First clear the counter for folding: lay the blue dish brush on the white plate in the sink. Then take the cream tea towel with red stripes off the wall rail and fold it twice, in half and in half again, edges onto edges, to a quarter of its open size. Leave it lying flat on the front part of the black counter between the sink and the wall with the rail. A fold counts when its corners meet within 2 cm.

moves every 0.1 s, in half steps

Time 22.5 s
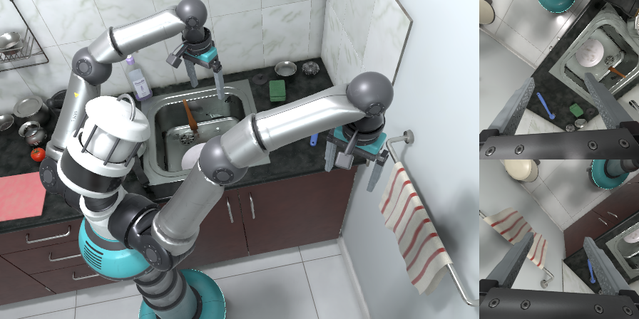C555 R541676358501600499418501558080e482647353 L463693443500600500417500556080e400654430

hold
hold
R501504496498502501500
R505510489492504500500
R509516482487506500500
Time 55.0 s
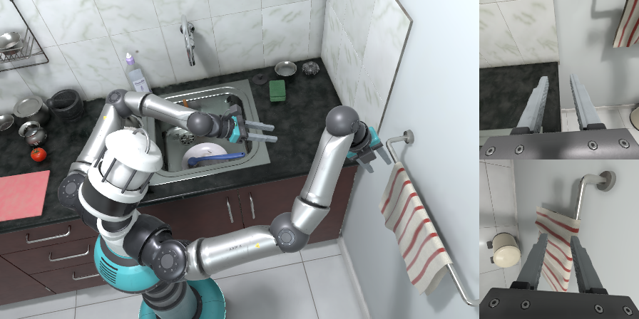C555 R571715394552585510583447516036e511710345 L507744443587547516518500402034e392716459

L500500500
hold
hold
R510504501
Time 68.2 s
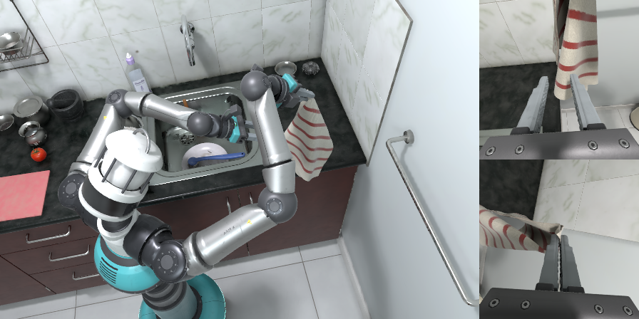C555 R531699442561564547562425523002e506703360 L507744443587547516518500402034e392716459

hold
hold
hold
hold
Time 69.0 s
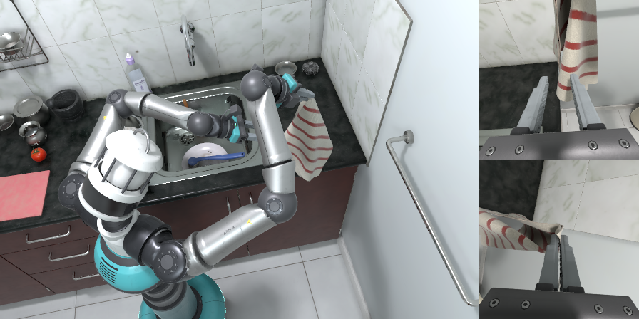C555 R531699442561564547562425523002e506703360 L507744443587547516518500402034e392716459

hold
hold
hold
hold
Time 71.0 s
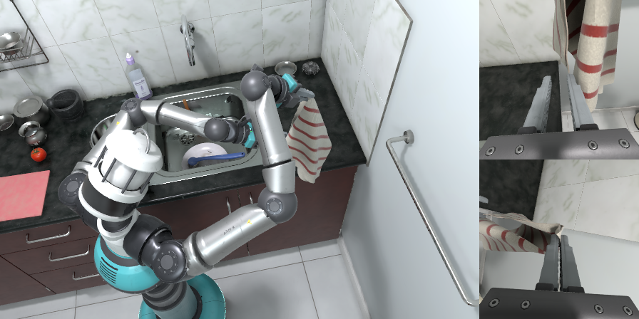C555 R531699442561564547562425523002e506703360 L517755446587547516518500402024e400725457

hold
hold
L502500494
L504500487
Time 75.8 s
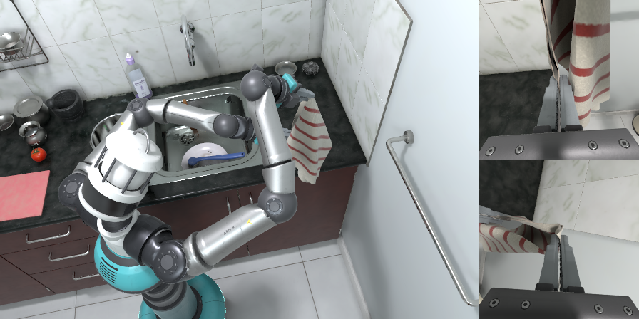C555 R531699442561564547562425523002e505703360 L524748443587547516518500402002e407720452

R495502503505498504500 L495500511507504504500
R491506504512494508500 L488500526516508509500
R484514506519488514500 L476500545527512516500
R475520507525482520500 L467502563537518523500
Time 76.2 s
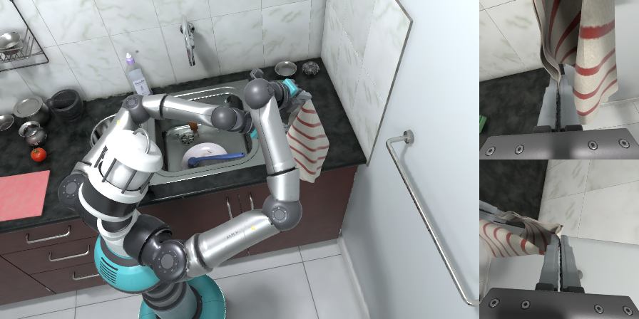C555 R528702443552563558566427519002e508706357 L521748451583552517510516402002e405717453

R470522510533480524500 L460498578546522528500
R467526511536478525500 L459494584552524530500
R466534511538476526500 L458490586554524530500
R463540512538476528500 L458484586553524532500
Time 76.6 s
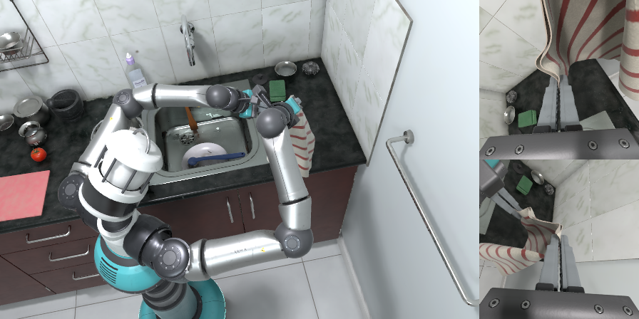C555 R520709445528551581577437513002e514718345 L511746469574563524485551415002e400711454

R461544512536478527500 L458478586553524532500
R461546513536478525500 L459474584553526532500
R461548520538476526500 L460472578553526532500
R461548526538476526500 L462472572553524532500
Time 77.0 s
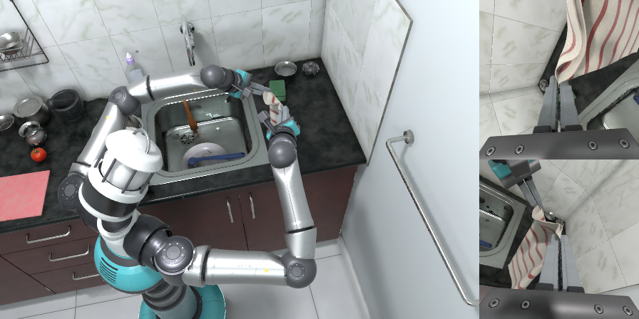C555 R511719449503530595586450513002e515732332 L502740487564568536456571445002e398708454

R461550532538478526500 L464474566554524530500
R463550535535478523500 L468476559550524527500
R474548530529480515500 L480490548544518521500
R491548524523482507500 L495504538536510513500
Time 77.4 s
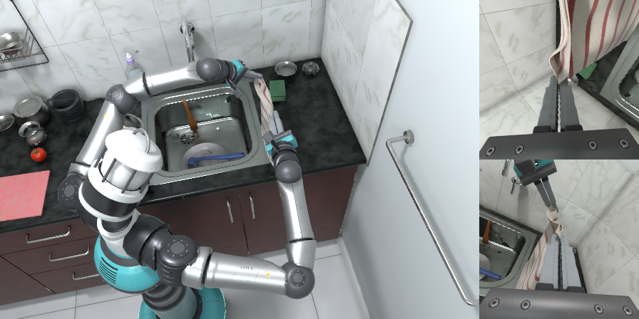C555 R504731455484507599590460517002e515742329 L496736499558564550436574480002e396706453

R511550520516486494500 L515520527527504502500
R531552515509490482500 L534538518517498491500
R547552512505492474500 L550546513513496483500
R559548511504494472500 L564548510510494480500
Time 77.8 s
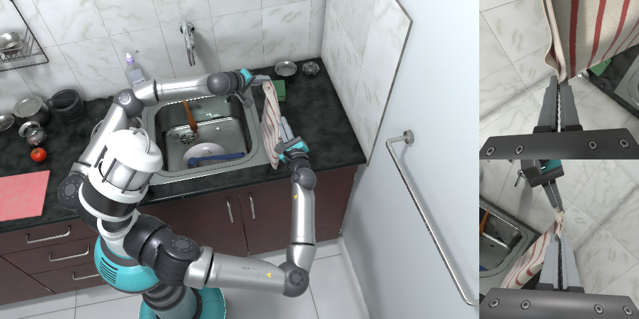C555 R513742459478502597583448520002e513756334 L505744504562552559442581489002e401710453

R566544511502496471500 L567544511509492478500
R570542510501496469500 L571542513509492476500
R566546511501496467500 L567546511509492476500
R559552511501494463500 L557554511508492479500
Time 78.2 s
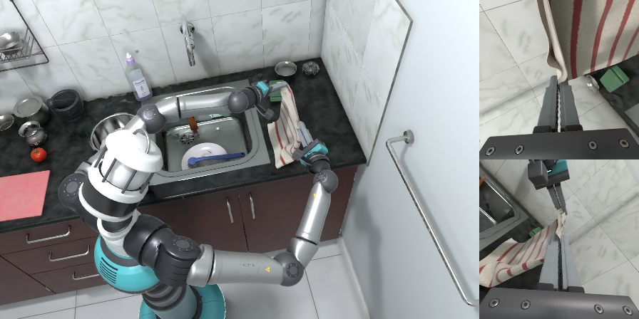C555 R527752461475506597568430522002e510763344 L520755506566537566457590492002e414723448

R544562507498494458500 L541564510505494483500
R526570503495492453500 L525572507503496488500
R510580501491492452500 L510580503
R500584500489492453500 L500584500500502500500
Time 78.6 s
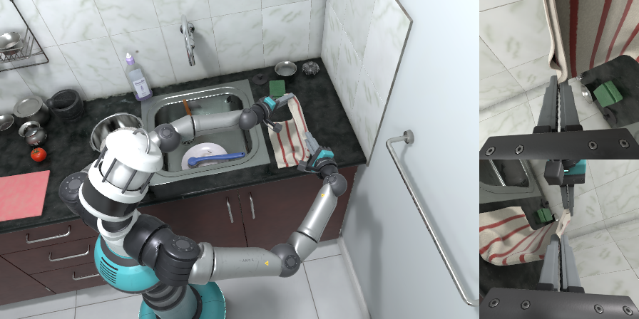C555 R532768462474519595538412528002e509765350 L525771507567531568464593493002e423738441

R488586497484492454500 L488584499498504506500
R481582494482492453500 L480580498495506511500
R477574493482492455500 L476572497492510514500
R474566495481494459500 L474564495491510516500
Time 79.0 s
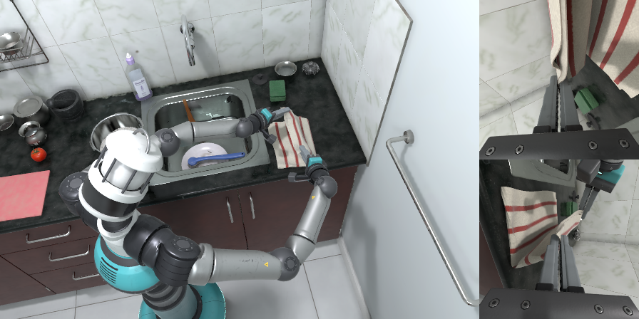C555 R528785462479539590504409540002e508766348 L520788506568539562456589492002e421745442

R478550496482496468500 L478548498494508515500
R487530496487498480500 L484532497497506512500
R492514498493500488500 L490518497
hold
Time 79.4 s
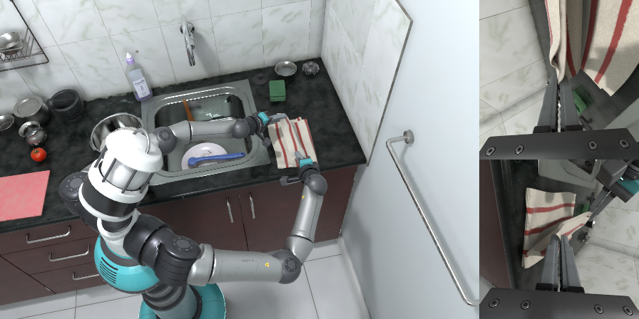C555 R525791461485548586491412547002e509765346 L517794506567546559449586491002e419746445

R501502498
hold
R500500500
hold
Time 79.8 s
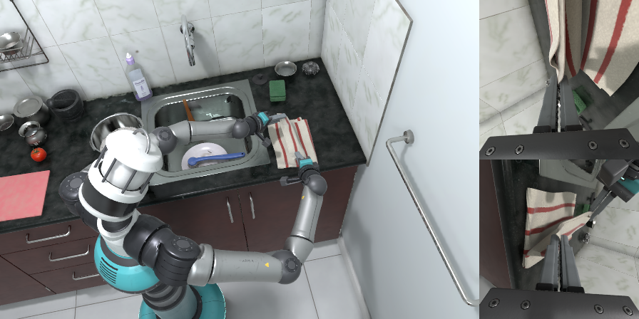C555 R525791461485548586491412547002e509766346 L517794505567546559449586491002e418746445

hold
hold
hold
hold
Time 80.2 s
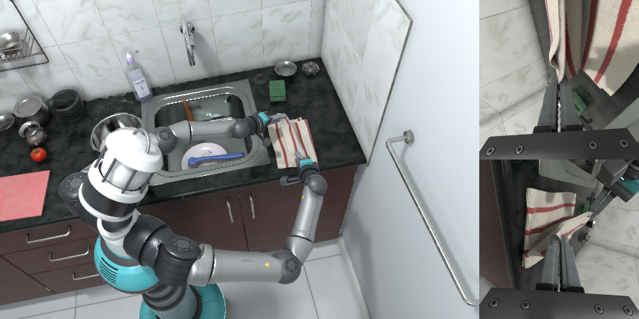C555 R525791461484548586491412547002e509765346 L517794506567545559450586491002e418746445

hold
hold
hold
hold
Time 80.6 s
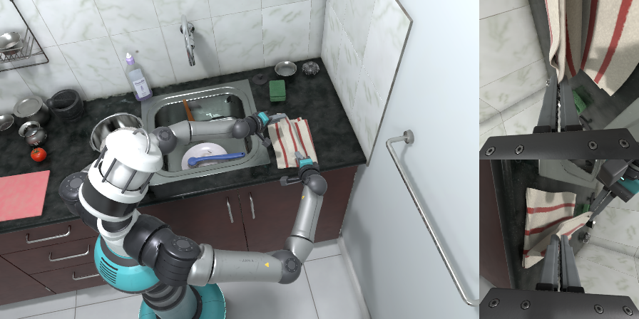C555 R525791461484548586491412547002e509765346 L517794506567545559450586491002e418746445

hold
hold
R506488502504500507500 L506488502501498496500
R512474501509502517500 L512474503502496492500
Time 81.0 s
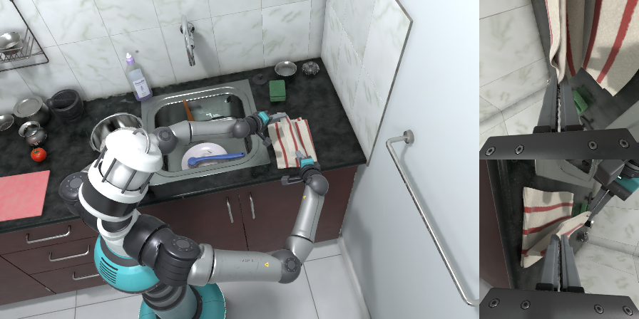C555 R526789461483545587495411545002e509766346 L518793506567544560451587491002e419746444

R520454504514504531500 L520454504505492489500
R524436505519504541500 L526436505509490484500
R524420505522506546500 L524422505509488484500
R518414503519508549500 L518414503506490485500
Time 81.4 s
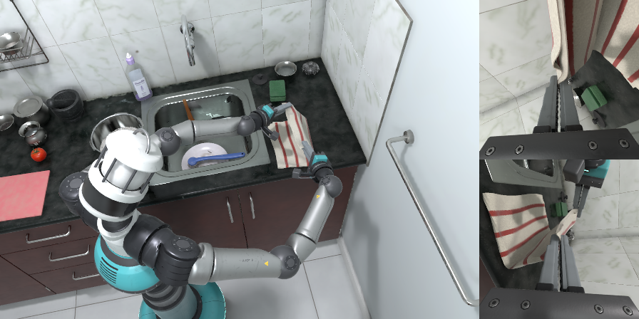C555 R531775462475526593525409533002e508766350 L523778507567533567462592493002e422743442

R506410502515510548500 L506410502e497446510
R496412501512510545500 L496412499
R482416497510510545500 L480416496499502504500
R470422495505510545500 L469422493498504508500
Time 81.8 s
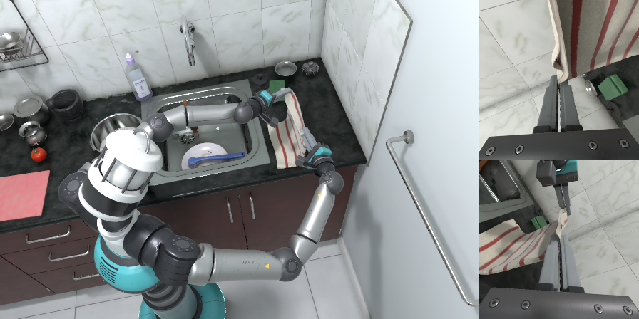C555 R529756462475510596558422523002e509764347 L521759506566533567462592493002e419730446

R458426494504508545500 L459424492494506515500
R450432492500508542500 L453430490491508522500
R445438490498508541500 L446434491490510528500
R443438489498506541500 L442438491487510530500
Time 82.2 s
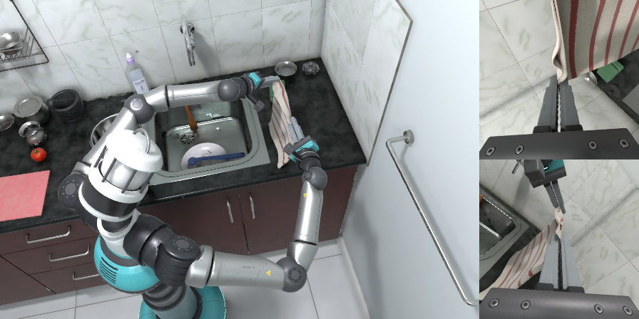C555 R517741459479503598581444519002e512759339 L510744505563549561446583489002e408714450

R446444491499506539500 L445444490488510528500
R452452492498506535500 L451454490490510526500
R466464496499504525500 L465466492492506521500
R478476496499502516500 L478478496494504513500
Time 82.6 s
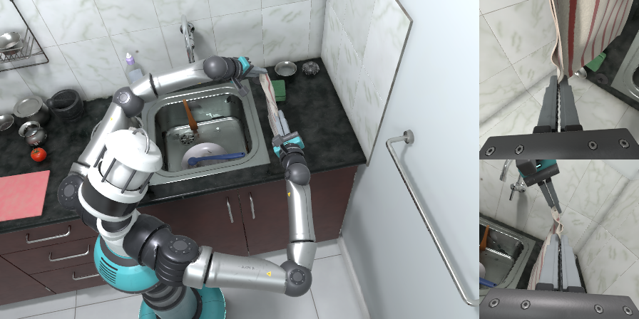C555 R508731458482500598591463517002e514750333 L500734502557563553432572487002e402706450

R490488497 L490490497
hold
R499500502
hold
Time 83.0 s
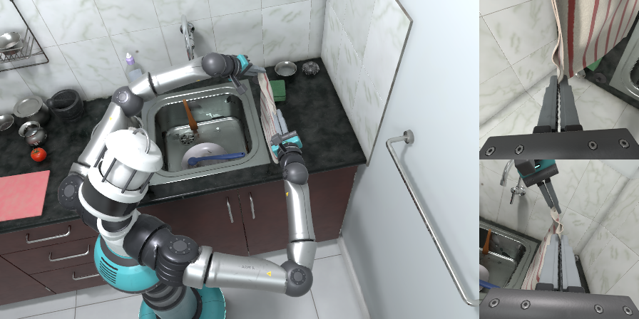C555 R507731458482499598592465517002e514748332 L499733502556564552431571487002e402705450

hold
L500500500499500502500
hold
hold
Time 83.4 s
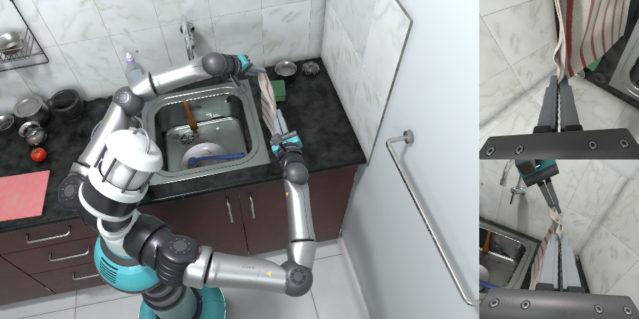C555 R507731458482499598592465517002e514748332 L499733502556565552430571487002e402705450

hold
hold
hold
hold
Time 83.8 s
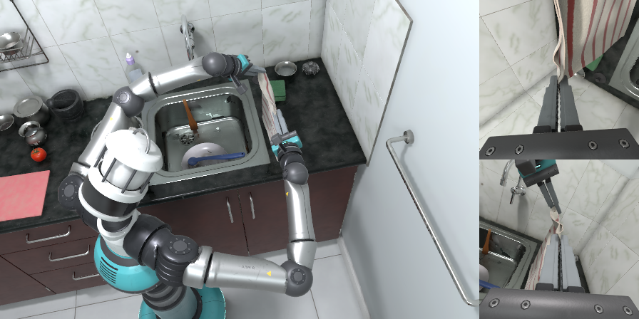C555 R507731458482499598592465517002e514748332 L499733502556565552430571487002e403705450

hold
hold
hold
hold
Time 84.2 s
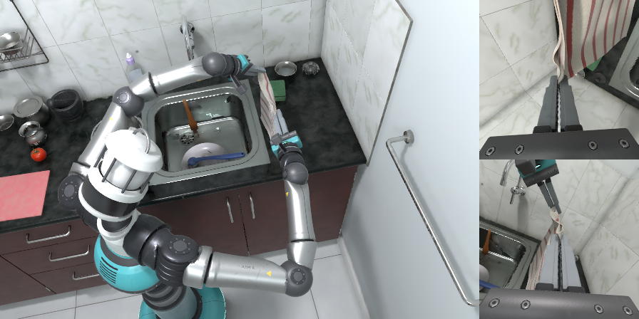C555 R507731458482499598592465517002e514748332 L499733502556565552430571487002e402705450

hold
hold
hold
hold
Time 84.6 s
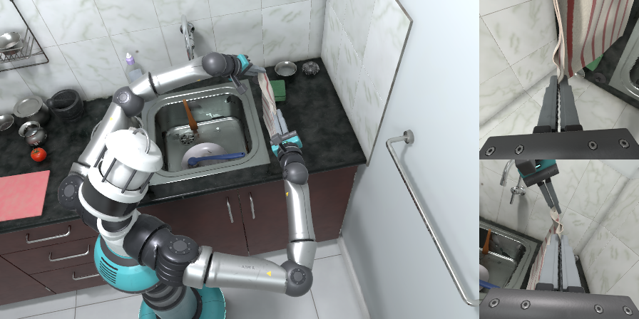C555 R507731458482499598592465517002e514748332 L499733502556565552430571487002e402705450

hold
hold
hold
hold
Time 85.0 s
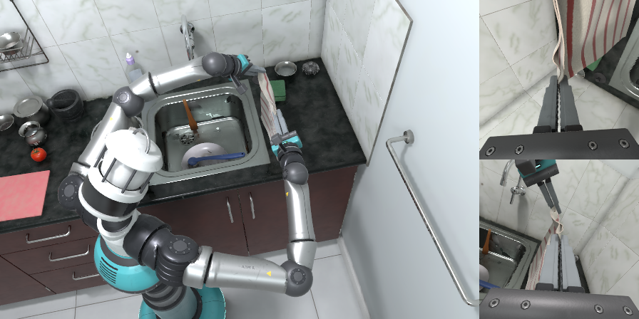C555 R507731458482499598592465517002e514748332 L499733502556565552430571487002e402705450

hold
hold
hold
hold
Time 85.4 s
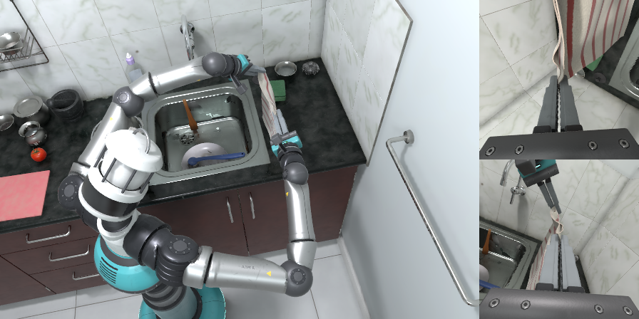C555 R507731458482499598592465517002e514748332 L499733502556565552430571487002e402705450

hold
R502508501499500498500 L502508501501500496500
R504516499500498494500 L506516502504498495500
R508528500502496486500 L509528505505496491500
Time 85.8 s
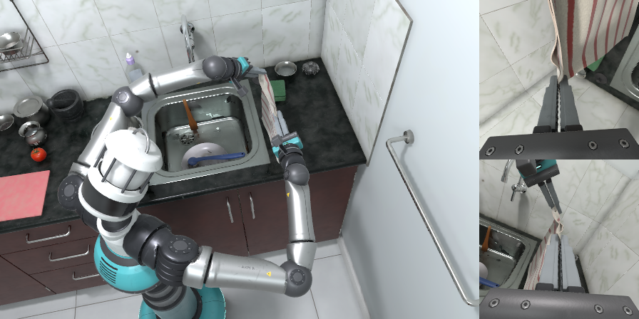C555 R508733458481500598591462518002e514749333 L500736503557562554433573487002e402706451

R514538502502496480500 L516538503506496487500
R524542505500494477500 L524544505507496483500
R534542506501494475500 L533542508508494481500
R543540509503496476500 L548540508508494481500
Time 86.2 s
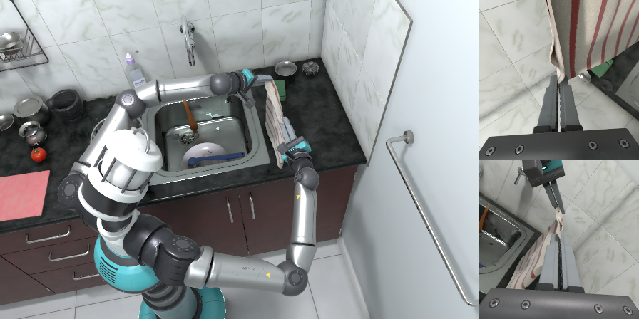C555 R514742459477502597582446520002e512758336 L506745504562551559443581489002e402710452

R554536509502498478500 L555536510508494481500
R557536511500498477500 L557534511508494479500
R556534508501496475500 L555536510508494479500
R550538508500496471500 L550540508506494481500
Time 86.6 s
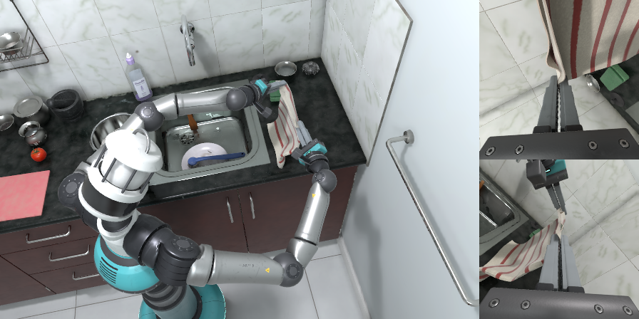C555 R526750461476505597570432521002e510763343 L519753506566538564456589492002e413721448

R544544507499496466500 L543546509505494483500
R534548506500494465500 L533548510506494487500
R524548503498494466500 L523548507505494491500
R514536502497496474500 L513536504502496492500
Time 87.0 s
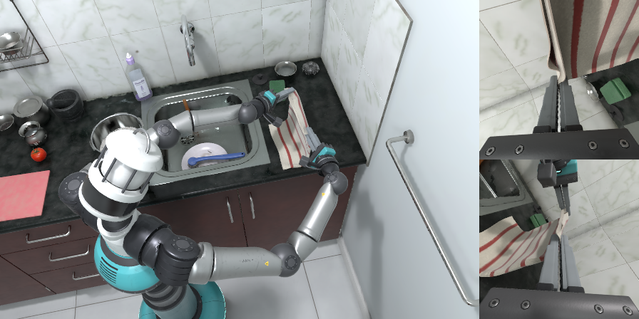C555 R533760462474512596551417524002e509764350 L525763508567530568465593493002e423734441

R508524500499498483500 L506524502502498494500
R504512499498498491500 L502512501
L500504500500498500500
hold
